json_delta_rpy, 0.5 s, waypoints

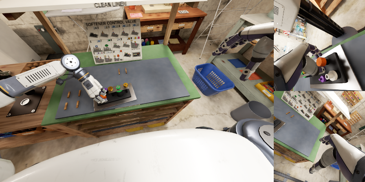R 290 -345 1195, 0 0 -100, 100 0 0, 96, tips 15 -12 123, 21 106 124, 4 106 125, -13 107 122, -28 104 102. L 418 135 921, 11 -31 -94, 95 33 0, 38, tips 16 -20 124, 24 -74 125, 6 -73 126, -9 -40 61, -22 -40 55. Base. Head -11 57. Camera 119 -13 1389, 53 -10 -84, -19 -98 0

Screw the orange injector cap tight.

{"right": {"position": {"x": -0.1, "y": 0.3, "z": 0.4}, "rotation": {"roll": -0.1, "pitch": 0.0, "yaw": 0.0}}, "left": {"position": {"x": -1.0, "y": -2.5, "z": 1.2}, "rotation": {"roll": 0.0, "pitch": -0.2, "yaw": 49.0}, "grip": 0.39, "thumb": {"thumb_x": -1.0, "thumb_y": -0.4, "thumb_z": -0.1}, "index": {"index_x": 0.0, "index_y": 0.9, "index_z": 0.0}, "middle": {"middle_x": 1.0, "middle_y": -0.1, "middle_z": 0.0}, "ring": {"ring_x": -0.2, "ring_y": 0.9, "ring_z": 3.4}, "little": {"little_x": 0.0, "little_y": 0.0, "little_z": 3.0}}, "base": {"forward": 0.0, "left": -0.1, "turn_left": 0.0}, "head": {"pan": 0.1, "tilt": 0.0}}
